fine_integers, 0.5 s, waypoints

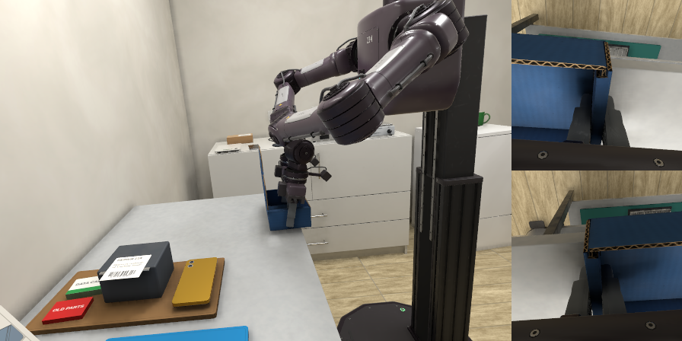R 393 -101 846, 22 2 -98, -3 100 1, 9. L 396 99 848, 20 4 -98, -2 100 4, 10. Base. Camera 462 923 1227, 2 -97 -26, -100 1 -10
39320,-10108,84580,-481,29238,205,876,39559,9926,84785,-261,29424,555,953,0,0,0

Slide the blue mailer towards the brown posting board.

39167,-10473,83728,-595,29330,29,421,39670,10360,83759,-360,29408,710,626,-9,0,-1
